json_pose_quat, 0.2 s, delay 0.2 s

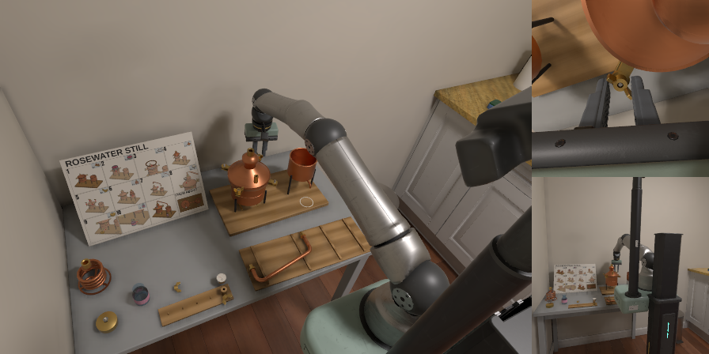R 737 52 197, 0 0 -100, 24 97 0, 22. Base. Camera -132 495 1038, 62 -35 -70, -41 -91 9
{"arm": {"position": [0.737, 0.052, 0.197], "rotation": [0.000, -0.121, -0.993, 0.002], "gripper": 0.022}, "base": [0.000, 0.000, 0.000]}

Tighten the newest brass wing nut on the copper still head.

{"arm": {"position": [0.737, 0.052, 0.198], "rotation": [0.000, -0.128, -0.992, 0.002], "gripper": 0.052}}
